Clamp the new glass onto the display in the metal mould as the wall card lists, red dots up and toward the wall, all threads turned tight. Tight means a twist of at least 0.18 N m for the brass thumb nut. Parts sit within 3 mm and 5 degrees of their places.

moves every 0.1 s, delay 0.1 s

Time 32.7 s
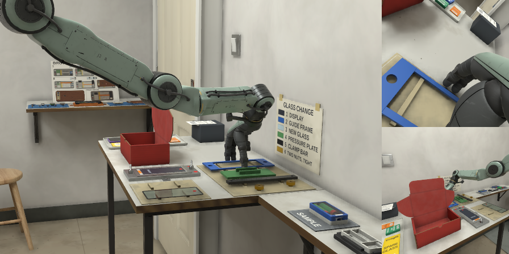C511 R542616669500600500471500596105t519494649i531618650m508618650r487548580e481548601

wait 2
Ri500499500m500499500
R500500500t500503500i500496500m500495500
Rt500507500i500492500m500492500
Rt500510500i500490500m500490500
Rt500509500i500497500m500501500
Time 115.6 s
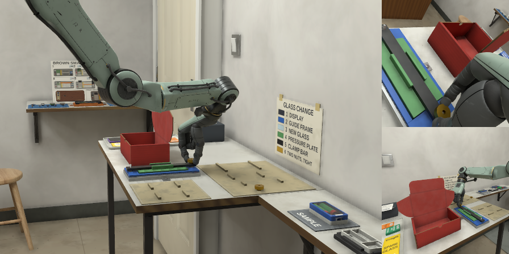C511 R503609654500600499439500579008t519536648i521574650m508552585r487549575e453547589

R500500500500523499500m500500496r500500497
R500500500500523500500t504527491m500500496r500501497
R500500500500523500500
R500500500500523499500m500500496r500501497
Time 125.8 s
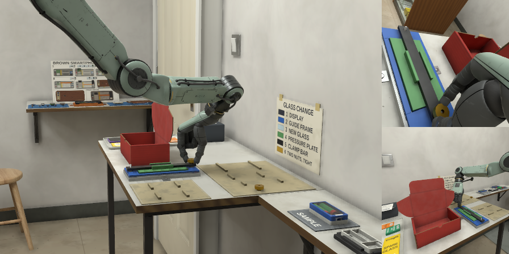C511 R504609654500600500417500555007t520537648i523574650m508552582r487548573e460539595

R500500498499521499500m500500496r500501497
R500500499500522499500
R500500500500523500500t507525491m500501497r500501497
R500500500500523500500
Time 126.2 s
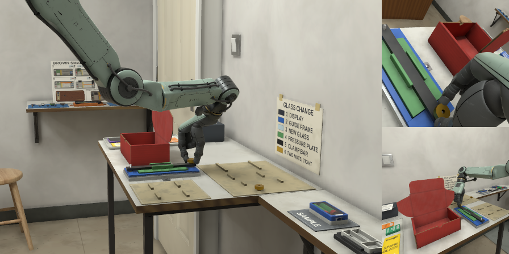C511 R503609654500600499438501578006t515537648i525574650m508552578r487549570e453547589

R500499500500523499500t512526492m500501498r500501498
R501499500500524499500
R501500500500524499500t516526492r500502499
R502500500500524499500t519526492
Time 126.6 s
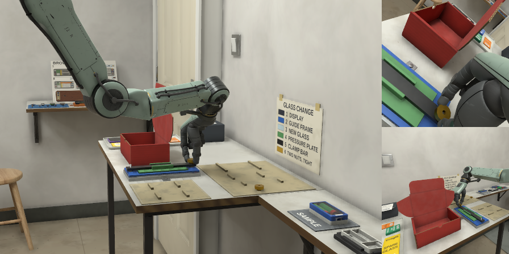C511 R503609654499600499469501595006t510538647i526573650m508554576r487550568e443554583

R503499501501524499500t519527491
R504499502501523499500t511527490
R506499501500523498500t502521492
R508499499499524498500t492512495i500480491
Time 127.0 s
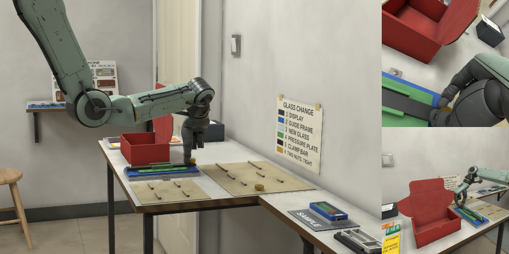C511 R501609654498600499504501600000t531553644i525566648m508554576r487552567e433558578

R509499497500524498500
R510498497500524498500i502481492
R511498495500519498500t494510496
hold
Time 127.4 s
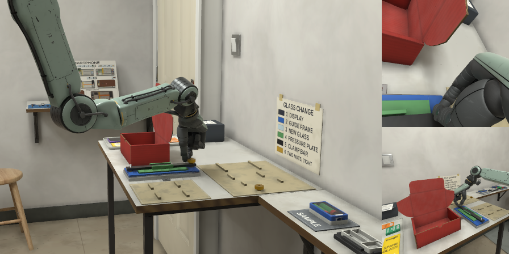C511 R501609656498600500538501593000t529553644i523565648m508554575r487552567e426561575

R510499494499502499500
R509499494499501499500
hold
R508500494
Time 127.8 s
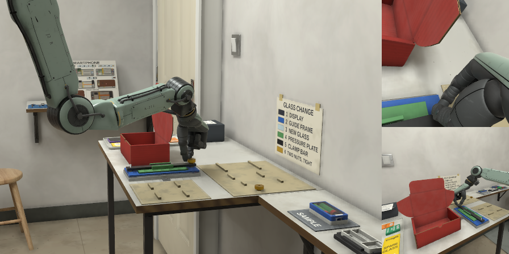C511 R501609655499600500542501591000t530553644i524565648m508554575r487552567e425561575

R510500493499497499500t494507497i501484493m500500501r500500501
R514500490499492498500t492494501i500498498m500499506r500498505
R516500488499488498500t490479504i498514501m500499511r500497509
R514500489499485498500t488474505i497518502m499501509r500500508
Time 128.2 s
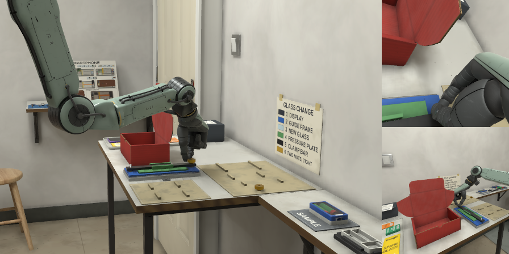C511 R502609655500600500535500594000t533553643i524569649m508553579r487550571e428560576

R512500491499483499500t487468506i497517501m499501508r500499507
R509504492499481500500t482467505i496510500m500500505
R503503499500485501500t490488501i498502500m500499503
R498500502500493500500t496501500
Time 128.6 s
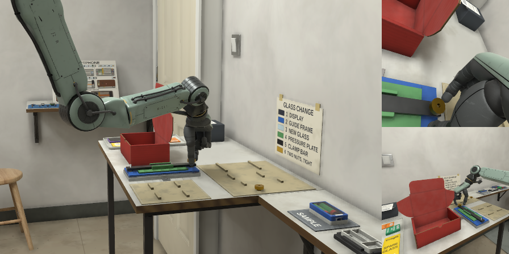C511 R507609651501600500511500599030t521521649i520587650m508553589r487549579e435558578

R496500502t500507500
hold
hold
hold
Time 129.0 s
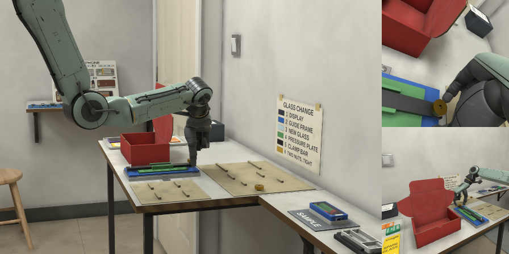C511 R505609652501600500507500600024t519526649i520586650m508552589r487549579e435558578

R501500500
R501500499
hold
hold
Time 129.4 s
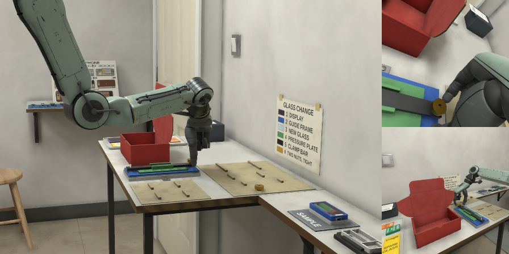C511 R506609652501600499507500600024t519526649i520586650m508552589r487549579e435558578

hold
hold
R500497500t501499500i500501500
R500494500
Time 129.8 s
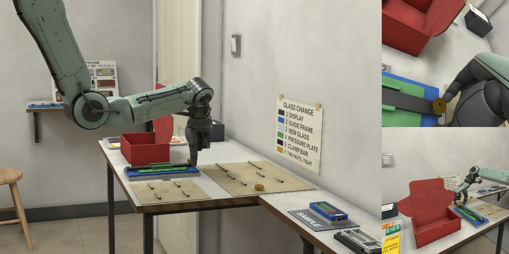C511 R506609652501600500507500600024t519526649i520586650m508552589r487549579e435558578

R500492500t500499500
R500491500
R500492500
R500494500
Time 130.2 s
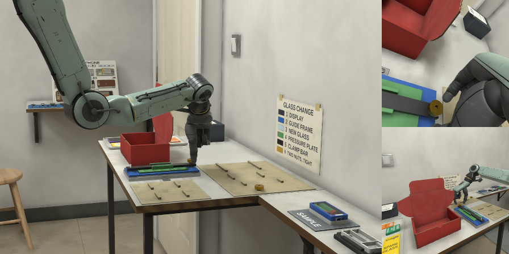C511 R506605652501600500507500600025t520525649i520587650m508552590r487549579e435558578

R500496500
hold
hold
hold
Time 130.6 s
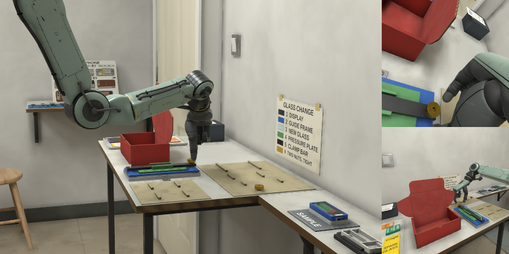C511 R506604652501600500507500600025t519525649i520587650m508552590r487549579e435558578

hold
hold
R499499500
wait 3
R506495494500502501500
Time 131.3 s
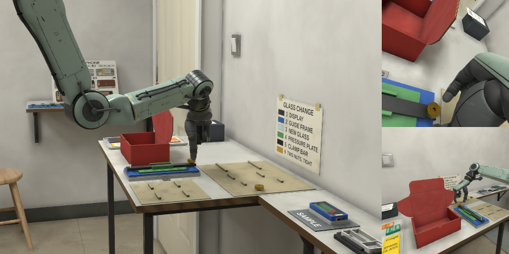C511 R506604652501600500507500600025t519525649i520587650m508552590r487549579e435558578

R512489488500503501500
R521489479500504500500
R528493472500506500500
R533495467500507500500
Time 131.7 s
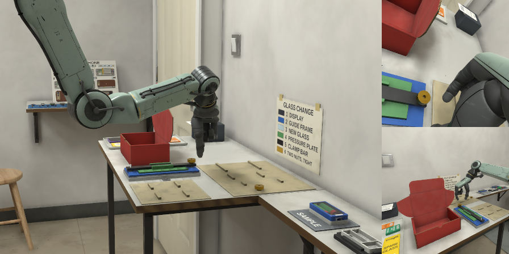C511 R514600643500600500514500599025t519525649i520587650m508552590r487549579e439557576

R536497464500507500500
R537499463500507500500
R537501463499507500500
R537502464499508500500
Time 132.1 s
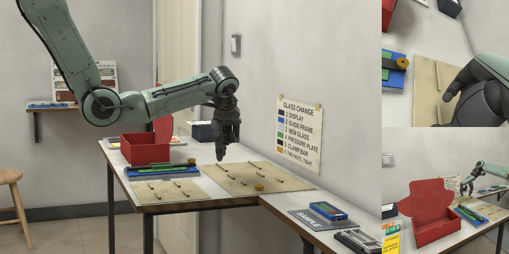C511 R531599627500600500524500597025t519525649i520587650m508552590r487549579e447554572

R536504464499508500500
R536507464499507499500
R535509465500507499500
R529512471500506499500
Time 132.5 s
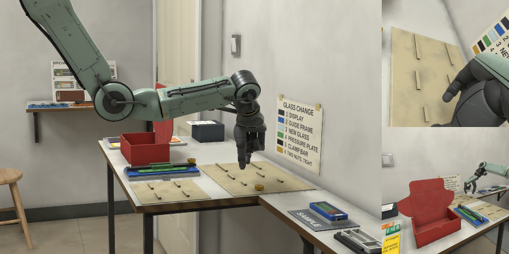C511 R547602611499600500535500593025t519525649i520587650m508552590r487549579e456549567

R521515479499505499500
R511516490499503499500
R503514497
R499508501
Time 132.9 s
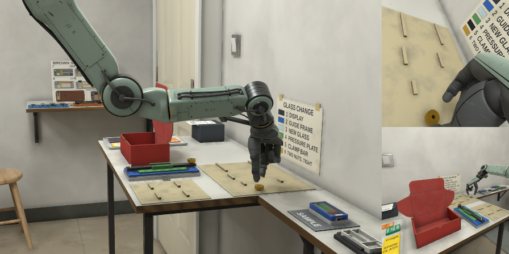C511 R553609605500600499540501592025t519525649i520587650m508552590r487549579e460547566

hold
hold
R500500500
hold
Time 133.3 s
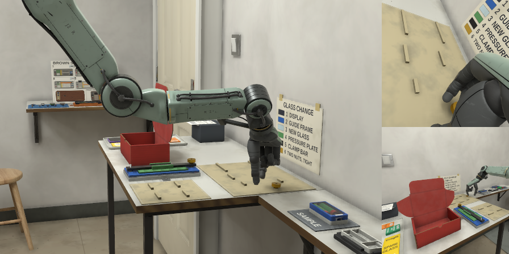C511 R552609605500600499540501592025t519525649i520587650m508552590r487549579e460547566

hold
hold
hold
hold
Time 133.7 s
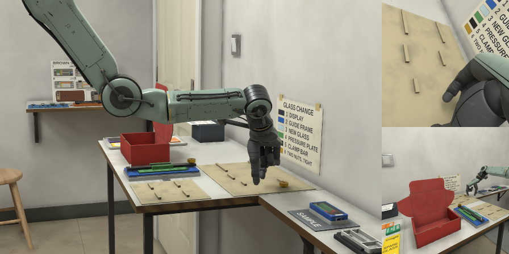C511 R552609605500600499540501592025t519525649i520587650m508552590r487549579e460547566

R500491500
R500482500
R504475501
R508471502
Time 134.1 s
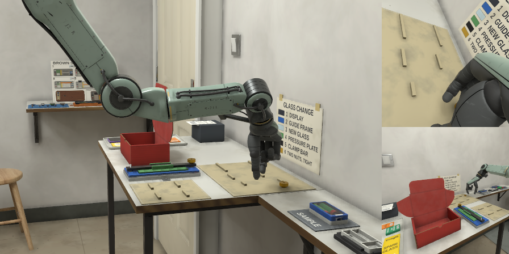C511 R553603605500600499540500592025t519525649i520587650m508552590r487549579e460547566

R511472503
R511477504
R510482504
R506488502
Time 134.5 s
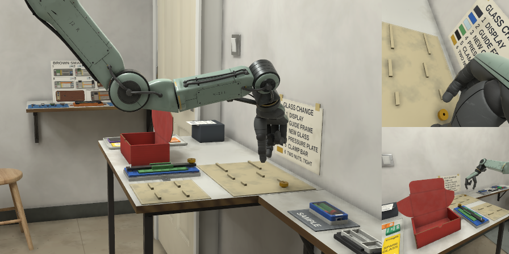C511 R558592606500600499540501592025t519525649i520587650m508552590r487549579e465543567

R503493501
hold
hold
hold
R502501501501503500500
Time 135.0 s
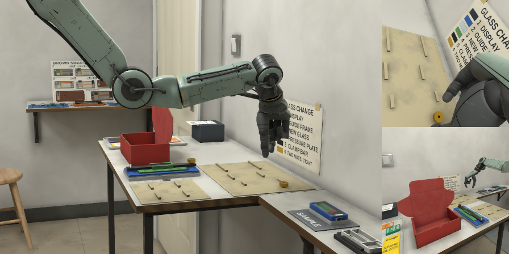C511 R559590607500600499540501592025t519525649i520587650m508552590r487549579e466543567

R505502502501507500500
R508504503500510500500
R510505505500512500500
R511506506500514500500
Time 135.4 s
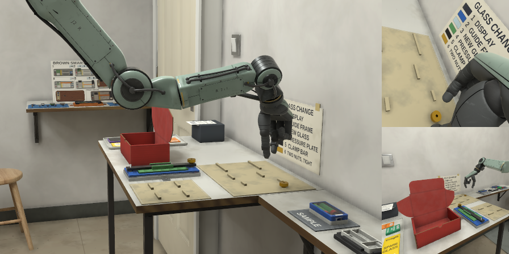C511 R561591608500600500551500586025t519525649i520587650m508552590r487549579e466543568

R510508506500516500500
R510509506500516499500
R510509505500516499500
R510509505500516499500
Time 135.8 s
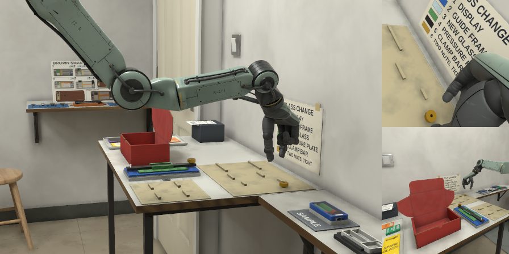C511 R566595610499600500570500572025t519525649i520587650m508552590r487549579e464544570

R509510505500516499500
R508512504500516499500
R507513504499516500500
R506513503499516500500
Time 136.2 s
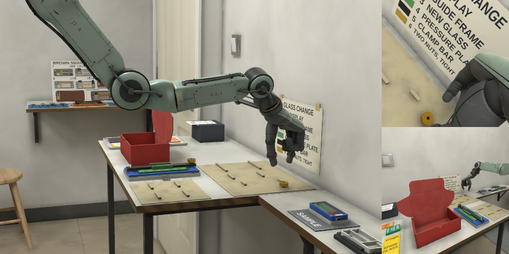C511 R570600612499600500585500552025t519525649i520587650m508552590r487549579e463544574

R504513502500515499500
R502512501500513499500
R501511500500511500500
R500512501500506500500
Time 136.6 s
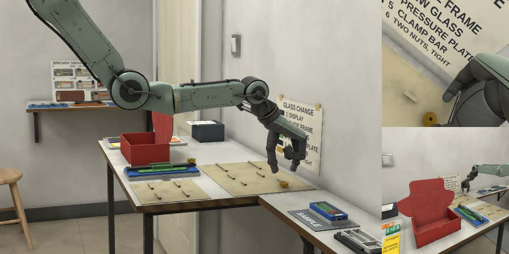C511 R572606613500600500595500532025t519525649i520587650m508552590r487549579e462544576

R499513500
R500508500
hold
hold
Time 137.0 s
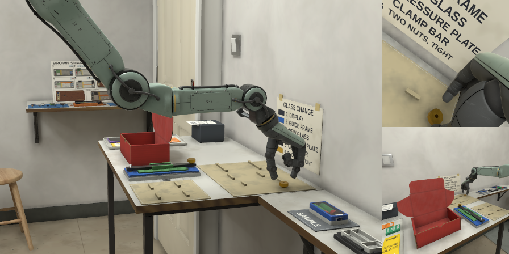C511 R572610613499600500596500529025t519525649i520587650m508552590r487549579e462544576

hold
R500504499
R500509499
R500511499
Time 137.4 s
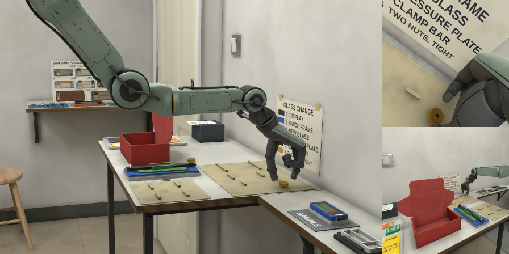C511 R572612613499600500596500529025t519525649i520587650m508552590r487549579e462544576

R500510500
R500507500
R499505500
R500502500
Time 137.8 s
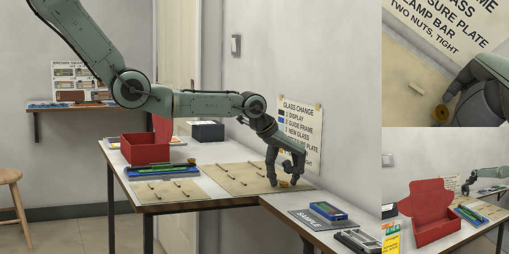C511 R572615613499600500596500529025t519525649i520587650m508552590r487549579e463544576

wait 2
Rt500502500i500497500
Rt500506500i500494500
Rt500509500i501491500
Rt500511500i501489500
